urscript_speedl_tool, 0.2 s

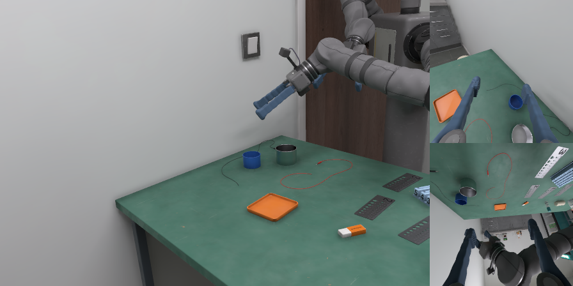R 367 277 1222, -50 59 -64, 79 0 -61, 124. L 114 313 1136, -82 58 0, 4 4 100, 100. Camera 535, -3 34 94, 100 8 0

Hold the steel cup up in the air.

speedl(in_tool([0.000, 0.001, 0.000, 0.00, 0.00, 0.00]), a=5) # right
rq_move(0) # right
speedl(in_tool([-0.016, 0.051, 0.024, 0.12, -0.13, 0.08]), a=5) # left
rq_move(49) # left
